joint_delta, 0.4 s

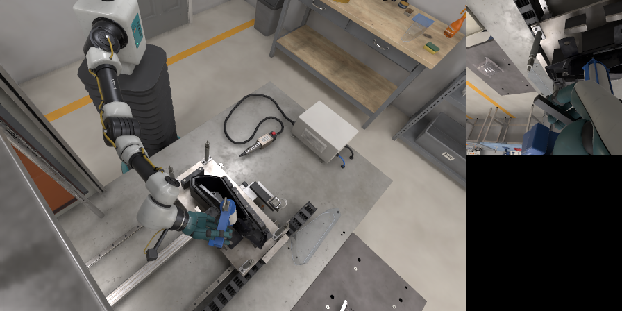R joints 54 61 44 71 -68 151, 541 -752 430, 99 -14 4, 7 20 -98, 60, tips 1 14 125, 22 96 127, 3 80 127, -11 77 125, -23 87 108. Torso joints 465. Base. Camera 496 -915 1182, 4 51 -86, 99 12 11

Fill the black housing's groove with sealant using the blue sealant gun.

R503501499504493507475t501516499i504479502m501484499r500483497l501493501 B500500500
